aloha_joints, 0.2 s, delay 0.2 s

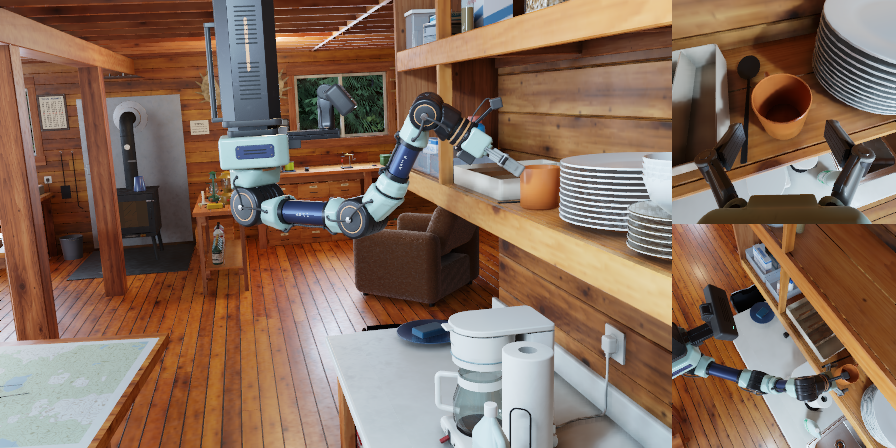R joints 48 83 67 27 -98 -17, 550 -446 1575, 79 -20 -57, -25 -97 0, 96. Torso joints 591. Base. Camera -36 -1784 1751, 13 97 -19, 99 -15 -5
[0.829, 1.447, 1.163, 0.469, -1.718, -0.289, 1.00, 0.591, 0.000, 0.000, 0.000]

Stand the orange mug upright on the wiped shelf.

[0.976, 1.242, 1.575, 0.672, -1.735, -0.219, 1.00, 0.591, 0.000, 0.000, 0.000]
